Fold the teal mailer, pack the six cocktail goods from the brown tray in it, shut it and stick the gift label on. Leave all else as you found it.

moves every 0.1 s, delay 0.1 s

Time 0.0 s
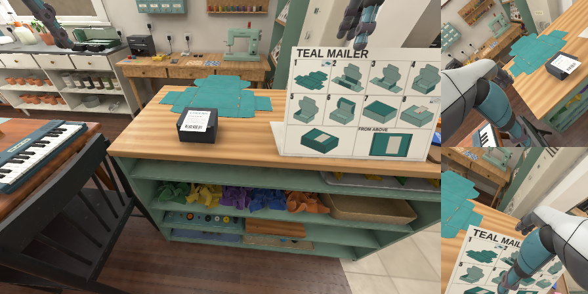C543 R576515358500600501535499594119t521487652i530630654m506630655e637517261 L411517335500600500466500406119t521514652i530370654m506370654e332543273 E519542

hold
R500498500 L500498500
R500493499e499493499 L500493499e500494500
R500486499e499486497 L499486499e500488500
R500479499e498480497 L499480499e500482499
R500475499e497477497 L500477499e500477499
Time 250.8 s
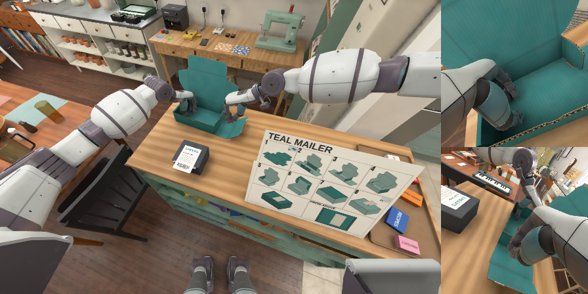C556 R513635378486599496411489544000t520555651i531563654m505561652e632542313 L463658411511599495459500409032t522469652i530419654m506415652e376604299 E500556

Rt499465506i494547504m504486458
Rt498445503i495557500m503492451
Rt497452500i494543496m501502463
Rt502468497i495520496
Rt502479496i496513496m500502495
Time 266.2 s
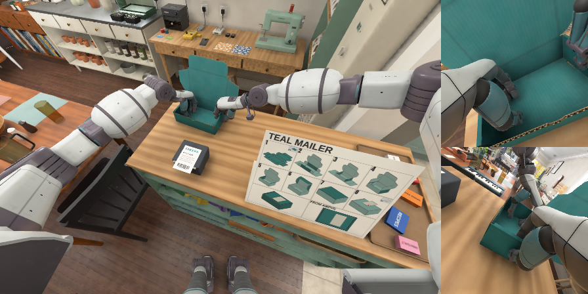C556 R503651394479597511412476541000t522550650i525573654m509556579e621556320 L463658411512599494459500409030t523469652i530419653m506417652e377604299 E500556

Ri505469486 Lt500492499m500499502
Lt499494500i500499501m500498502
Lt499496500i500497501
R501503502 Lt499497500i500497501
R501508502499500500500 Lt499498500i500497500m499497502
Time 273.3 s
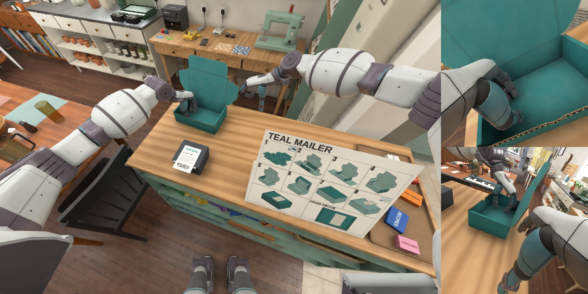C556 R536637407478596485411487544086t521486652i521629653m508555592e627559316 L463658411511599494459500409031t523468652i530416654m506417652e376604300 E500556

hold
L498528499t499498500i500499500
Lt499499500i500498500
Lt499500501m500497503
hold
Lt500497500i500501500m500498502
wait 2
Lt499498500i500499500
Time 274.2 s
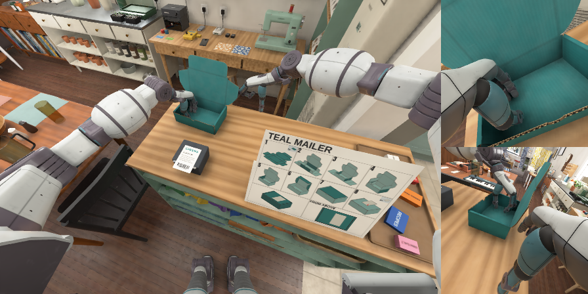C556 R536637407478596485411487544086t521486652i521629653m508555592e627559316 L463658411511599495459500409031t523468652i530417654m506417652e376604300 E500556

Lt499497500i500499500
Lt499496500i500501500
Lt499495500m500499502
R496501498501500499500 Lt499494500i500502500
R489496488503500499500
R483494479506501498500e516483490 Lt499496500
R481498477509501497500e516480490 Lt499497500i500499500m499498502
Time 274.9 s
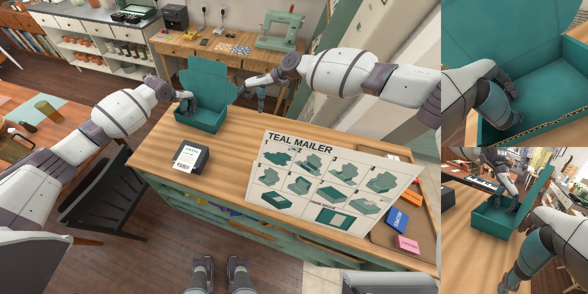C556 R533636403479597488411486544086t521486652i521629653m508555592e629557314 L463658411511599494459499409030t523468652i530418654m506417652e376604300 E500556

R479501480510502497500i501501500 Lt499499500i500498500
R476502485511502497500i502502500 Li500497500
R474499492511501498500i503504499 Lt499500501m500497503
R473497499510500499500i504505499 Lt499498501i500499501m500497503
R475496508510500501500i504506498e489483510 Lt500494500i500502500m500498502
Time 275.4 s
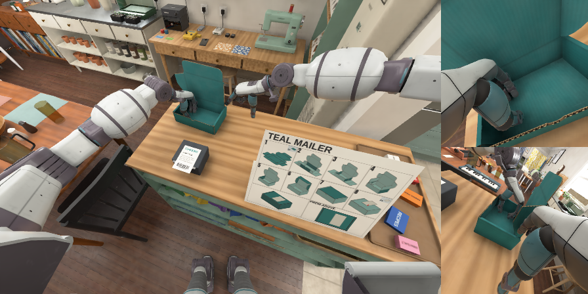C556 R523634395485598508412483545084t521486652i520625654m508555592e633546311 L463658411511599494459500409032t522469652i530416654m506417652e376604300 E500556

R478495518509500501500i503508497e486487512 Li500503500
R484496521507500501500i502509497e488493510 Lt499496500i500502500
R491500515i500512496e493499506 Lt499498500i500499500m500498502
R500503507500500500500i499512495 Lt499499500
R509502499496500499500 Lt499500500i500498500
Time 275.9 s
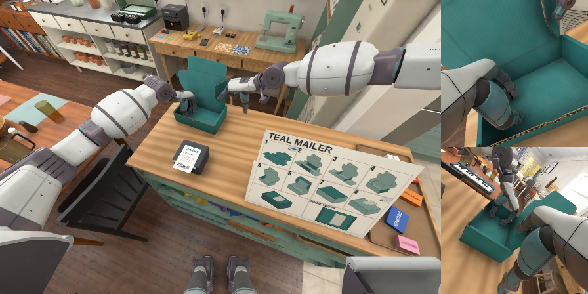C556 R516631401484597520413476543086t521486652i524629653m508555592e629540316 L463658411511599495459500409030t523468652i530417654m506417652e376604300 E500556

R515500496494500498500i498506497 Lt499501501m499497503
R517500498493499498500i498505498 Lt499500501
R518502502493499498500i498505498 Lt499498500m500498502
R519503507493499497500i498504498
R520500503494500497500i498501499e507497494
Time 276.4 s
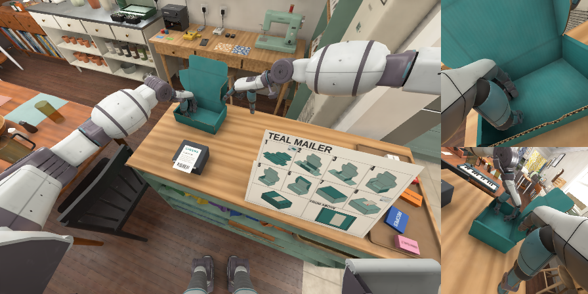C556 R524630398486599510412483544089t521486652i522635651m508555592e633542312 L463658411511599495459500409031t522468652i530416654m506417652e376604300 E500556

R521496490497501497500i499499500e515487486 Lt499497500i500501500
R522493477499501497500i500496502e521482479 Lt499495500i500502500
R522491473500501497500i501495502 Lt499493499i500503499m499499502
R518494479500501497500i501496502 L499527498
R509499491 Lt499494500
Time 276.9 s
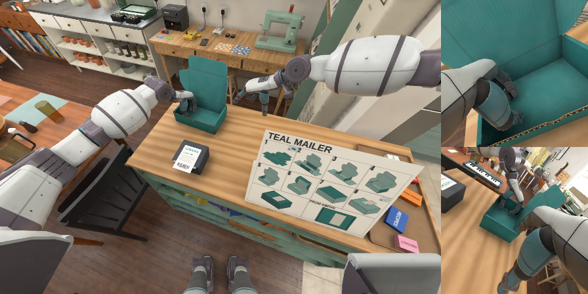C556 R536626388492599508412489545087t521486652i521631652m508555592e641537304 L463658411512599495459500409030t522468652i530418654m506417652e376604300 E500556

Lm500499502
hold
Lt500496500i500499501
R494503502500501499500t500508502i500497501 L498523499t499498500i500498501m500498502
R483502498502503497500t500512502i500494502 L498514499t499499500i500497501
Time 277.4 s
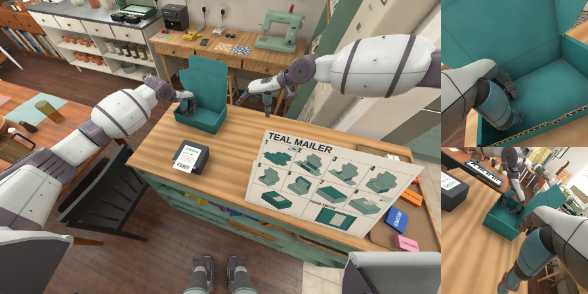C556 R537625386493599508412490546086t521486652i522630653m508555592e644535301 L463658411511599495459500409030t523468652i530418654m506417652e376604300 E500556

R474500496503504496500t500514501i500491502e485477514 L498499499t499500500
R470498493504504496500t500512500i500489501e483479515 L498478499i500498500
R471498490505504496500t500510499i500489500e485488513 L499457499t499504501i500497500m500497502
R473499487505504496500t500509500i500490500 L501447498
R507500500499499501500t500510500i500490500e503502498 L502512498500500500500
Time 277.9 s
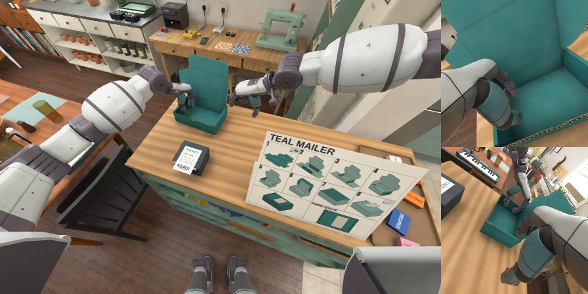C556 R525623381500599516415492551059t522505653i522614655m508555592e638526305 L463645409512599495459500409034t521469653i530415654m506414654e374601298 E500556

Rt500511500i500490500e508501493 L501536500
Rt500511500i500489500
Rt500510500i500490500
R499504499t500509500i500489500
Rt500508500i501489500
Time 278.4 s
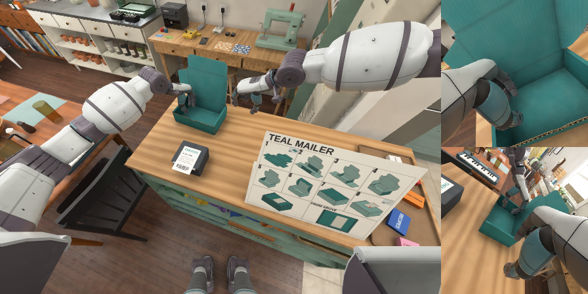C556 R527622382498599514414491550036t521521653i522598655m508555592e639526304 L463649409512599495459501409037t521471653i530414654m506413655e374601298 E500556

Rt500509500i501489500
Rt500509500i501489500
R500505500t500509500i500494500 L500503499
R491505496501501499500t500503500i500494500 L498489498
R482504493502503498500t500503500 L496472496499500501500
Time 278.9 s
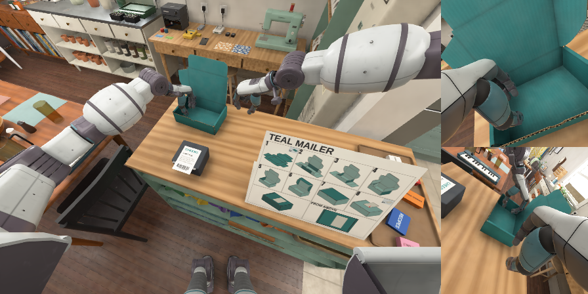C556 R527623381499599514414492550016t521533653i523584655m508555592e638526304 L462649408512599495459500409037t521471653i530414654m506413655e374601297 E500556

R477503491502503497500t500505498i501491498m500500499 L495464495
R477503492503503497500t500501500i500499500m500500501 L495465495
R478505492503503497500 L495466496
R478504494503503497500t500498501e486509513 L493468498498502500500
R473502500e480505518 L478477505495506497500
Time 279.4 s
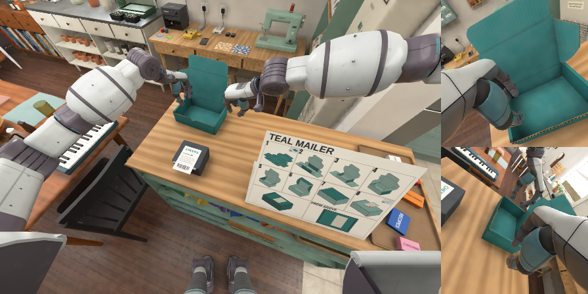C556 R516624378505598519417493555012t521535653i523580655m508554593e634531310 L460630407511599495459500409037t521471653i530414654m506413655e370595299 E500556

R467501509e473503522 L462488512492511494500
R462504515e468504525 L453499516490514493500
R460501519e466503525 L453500521490514493500
R462504519e465504523 L455505525490514494500
R466508518e466507521 L459511527490514496500
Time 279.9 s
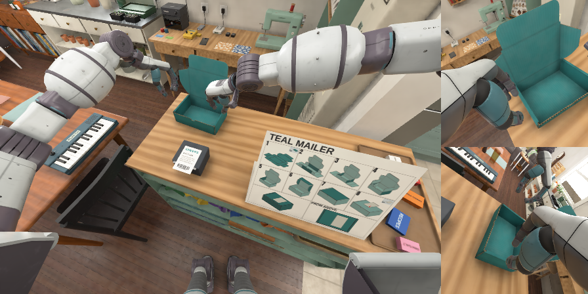C556 R498624384506598520417494555013t521535653i523581655m508555593e620532321 L440624414517596477440492421037t521471653i530413654m506413655e370587303 E500556

R473508517501500501500e473508515 L466508526492512497500
R480511514e480512511 L472510522493510498500
R483513512502500502500e484514509 L475512520494509499500
R482517513 L484508513496506500500
R482523515502500502500 L494503505
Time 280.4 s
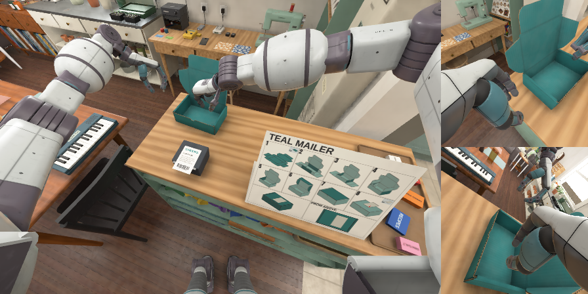C556 R484629393505598521417492556013t521535653i523581655m508555593e606536330 L424629426517590460424486436037t521471653i530413654m506413655e386579320 E500556

R484527512501500502500
R489528508
R494529505
R499531504e493521501
R500528502e495519500
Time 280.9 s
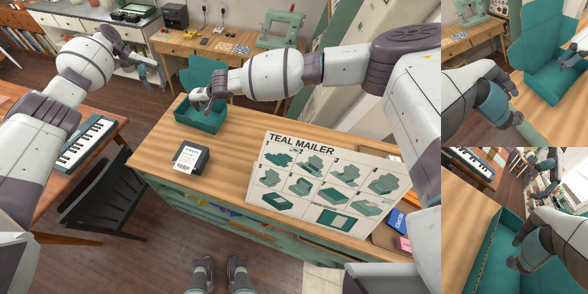C556 R478643398503598521417491556013t521535653i523581655m508555593e598547333 L423629426516590460424485437037t521471653i530413654m506413655e389577323 E500556

R500524501e497517500
R500524499e497518499
R500523499e497518499
R500515500e498512499
hold
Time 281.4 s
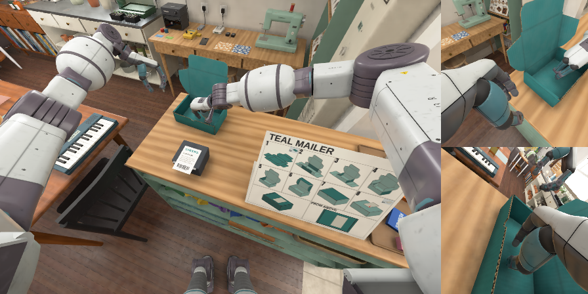C556 R478655399503598522417490556013t521535653i523581655m508555593e595556333 L423629426516590460424485437037t521471653i530413654m506413655e388578322 E500556

hold
hold
hold
L500501501
hold
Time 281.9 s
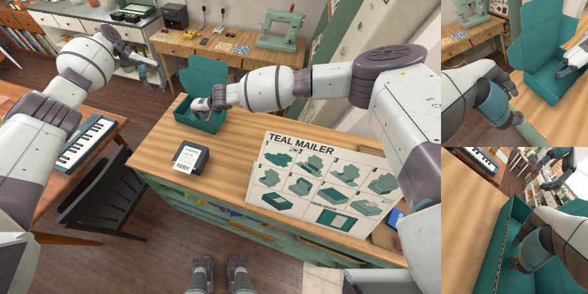C556 R478655399503598522417490556012t521536653i523581655m508555593e595557333 L423629426516590460424485437037t521471653i530413654m506413655e388578323 E500556

L499501501
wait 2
L500500501
hold
R501504501
R501507501
R501510500
R501513500t501499501
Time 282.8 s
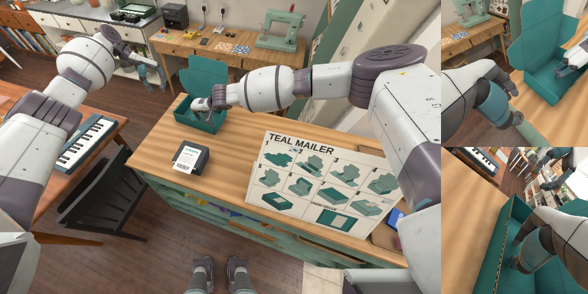C556 R478655399503598522417490556012t521536653i523581655m508555593e595557334 L423629426516590460424485437037t521471653i530413654m506413655e389578323 E500556

R501515501t502498501
R501516502
R501517502t504497501
R501518503t505497501
R502518503
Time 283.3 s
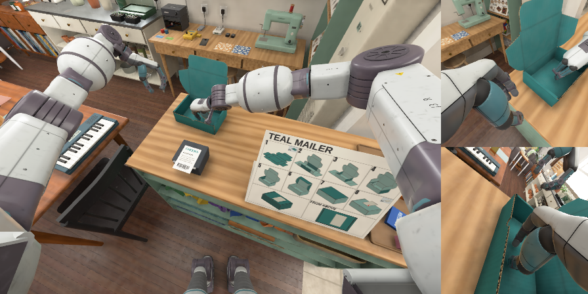C556 R478656399504598521417491556011t518537653i523581655m508555593e594557335 L423630427516590460424485437037t521471653i530413654m506413655e389578324 E500556

Rt507497502
Rt507496502
hold
Rt508495503
Li500499501m500501500
Rt509494503 Lt500508502i499490503m500509495
Rt509494502 Lt500522502i496478502m501526477
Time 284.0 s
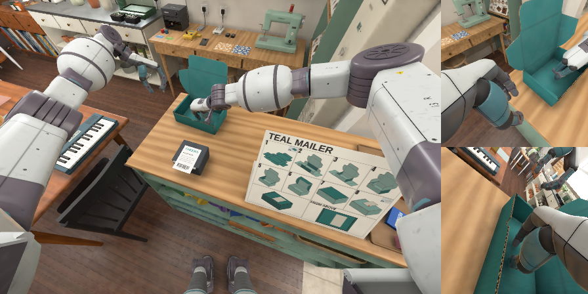C556 R478655399505598521417492556010t519537653i523581655m508555593e593557335 L423630427516590460424485437038t521471653i530412655m506414654e389578324 E500556

Lt501533500i494466499m501529457
Rt509493502 Lt501533497i493468496m502520450
Lt500523496m501509466
Rt510493502 Lm501501483
Rt510493501 Lt500505499i499498499m500501493
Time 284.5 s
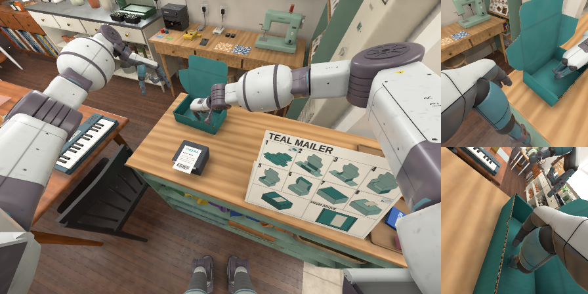C556 R478655399505598521417492556011t520537653i523581655m508555593e593556335 L423630426516590460424485437081t521511652i522372653m508446599e389578324 E500556

Rt510492501 Lm500500496
hold
hold
Rt510492502
hold
hold
hold
Rt510492503
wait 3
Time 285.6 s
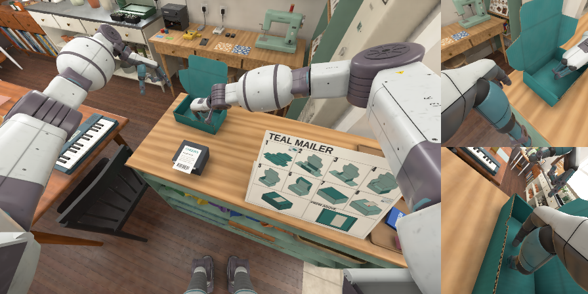C556 R478655400505598521417492555012t521536653i523581655m508555593e594556335 L423629427516590460424485437085t522514652i522371653m508446593e389578324 E500556

hold
R501519500
hold
hold
hold
hold
hold
Rt510491502
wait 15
Rt509491501
hold
hold
hold
hold
L509500515
Rt509492503 L518499526
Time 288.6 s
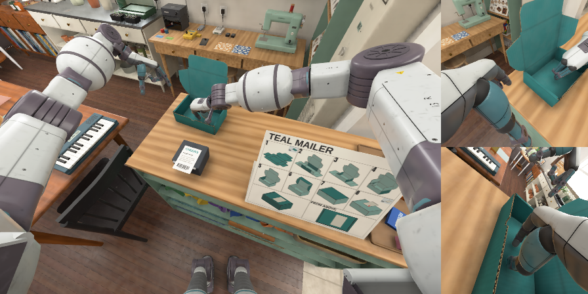C556 R478655400505598522417492555013t521535652i523581655m508555593e594556335 L423629426516590460424485437085t522514652i522371653m508446593e388578324 E500556

L526499527500500500500
L528503520500499500500
L527507507
L523509495501500500500
L513510484502500498500
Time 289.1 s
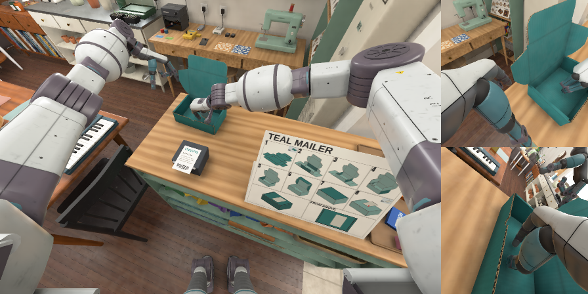C556 R477655399504598521417492555011t522536653i523581655m508555593e593556335 L435628435517590460425485436085t522514652i522371653m508446593e402573332 E500556

L504508477503500497500e463526471
L497508472505500496500e457526464
L495508471508501495500e457527460
L498509472510501494500e462527459
L504507475510500493500i502502501
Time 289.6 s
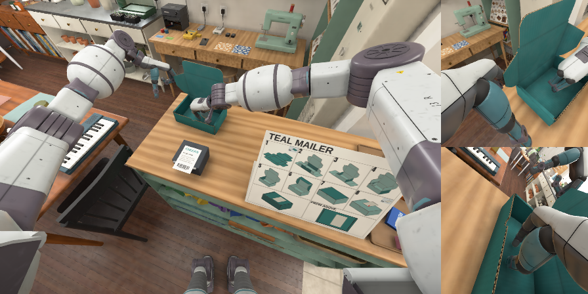C556 R478655400505598521417492555012t522535653i523581655m508555593e594556335 L438632423520593468424494435086t522514652i520369652m508446593e384587317 E500556

L512503479511500492500i503502501
L517502485512501492500i504502501
L523501494512501491500i504502501
Rt508492502 L525500502510501490500i505501501
L518502504506501493500
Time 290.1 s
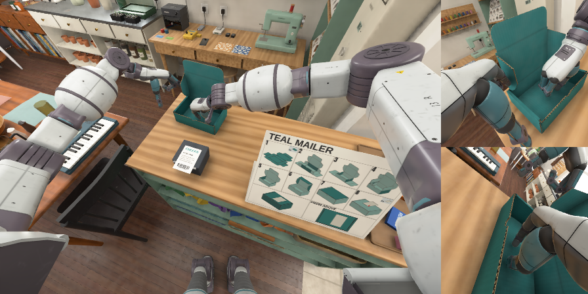C556 R478655400505598521417492555012t521535653i523581655m508555593e594556335 L445632414532594489426518436084t522514652i520373653m508446593e373598300 E500556

L506502504i504500500
L493499505497501503500i502501500
L485497507493501506500i501502500
Rt507492502 L483496511493500508500i500502501
L485498513493500508500i499504501
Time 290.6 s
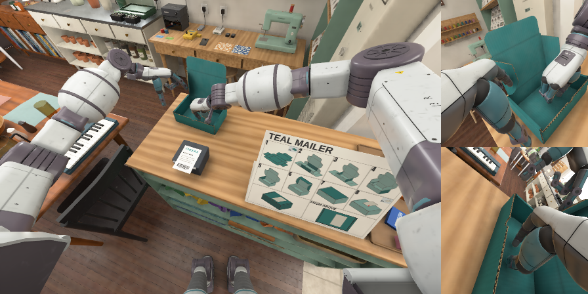C556 R478655400505598522417492555012t521535653i523581655m508555593e594556335 L446631415533594490425519436082t522514652i525377654m508446593e374598301 E500556

L487498517493500507500i499504501
L488495520493500507500i498500500
L486484517495500507500i498493499
L481471514496500508500i498491498
L482465512497500508500e500469516
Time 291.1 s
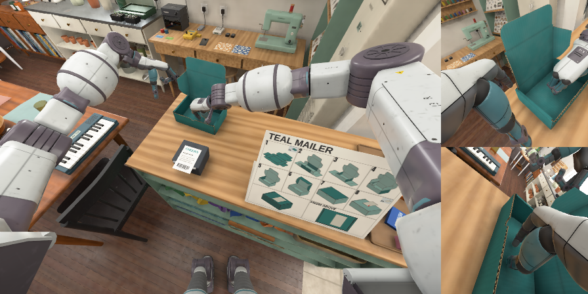C556 R478655399505598521417492555012t521535653i523581655m508555593e593556335 L438626422521596479424502435082t522514652i522377654m508446593e378589312 E500556

L488465513497501507500e504469518
Rt506492502 L498468517497501507500i500499500
L509470521498500507500
L518471524498500508500
L522472524498501508500
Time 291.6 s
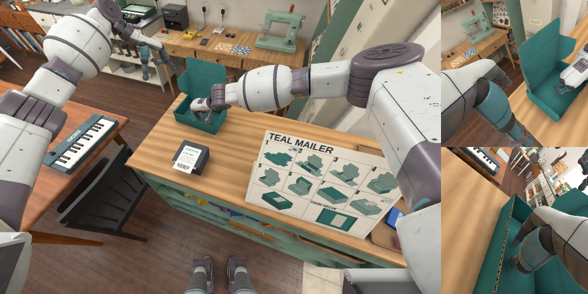C556 R478655400505598521417492555012t520535653i523581655m508555593e594556335 L434607429508596475424490436085t522514652i521372653m508446593e383573322 E500556

Rt507492501 L525475521498501507500
L527480516498500507500
L531487507
L534492499500500502500
L536499491501501501500e501505500
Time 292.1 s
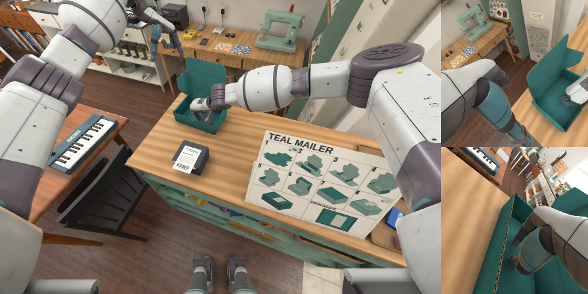C556 R478655399505598521417492556012t521535652i523581655m508555593e593557335 L447594436497596472426479437084t522514652i522372653m508446593e398561333 E500556

L537502487e498508498
Rt507493503 L538504485e500510498
L536505487500500500500e502509499
L523503493
L508504499
